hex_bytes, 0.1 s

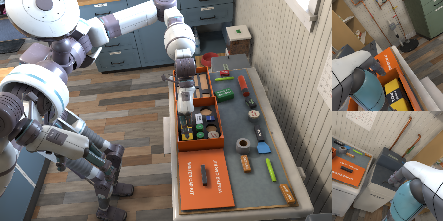R -299 601 427, 0 100 -1, 98 0 -19, 119, tips 21 -14 152, 30 130 154, 6 130 155. L -28 914 844, 0 99 -10, -3 10 99, 77, tips 22 9 153, 22 -123 155, 8 -55 93. Base. Camera 1018, -9 69 72, 99 13 0

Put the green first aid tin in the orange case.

8008008008008008000008008008008008008008008008007ED80E7AC80080080059B7FF7EC800801821802800800800800800800
